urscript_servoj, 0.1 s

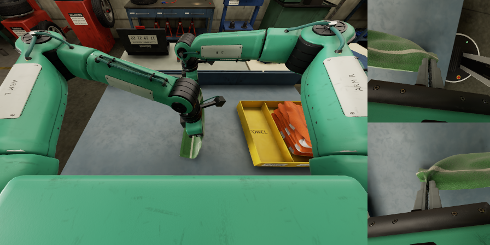R joints 100 15 -105 85 -85 93 -22, 618 -61 1071, 0 -25 -97, -100 0 0, 4. L joints 97 18 -97 127 86 -66 20, 364 -63 1071, 0 -30 -95, -100 0 0, 3. Torso joints 719. Base. Head 0 56. Camera 128 0 1497, 56 0 -83, 0 -100 0
servoj([1.7458, 0.2682, -1.8258, 1.4859, -1.4794, 1.6169, -0.3861]) # right
rq_move(246) # right
servoj([1.6892, 0.3101, -1.6962, 2.2103, 1.4975, -1.1465, 0.3490]) # left
rq_move(247) # left
set_torso([0.719])
set_base([0.000, 0.000, 0.0000])
set_head([0.0007, 0.9762])

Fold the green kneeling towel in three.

servoj([1.7285, 0.3122, -1.8451, 1.5170, -1.5060, 1.5917, -0.3970]) # right
rq_move(255) # right
servoj([1.6707, 0.2512, -1.7276, 2.1693, 1.4558, -1.1233, 0.3761]) # left
rq_move(255) # left
set_torso([0.718])
set_base([0.000, 0.000, -0.0003])
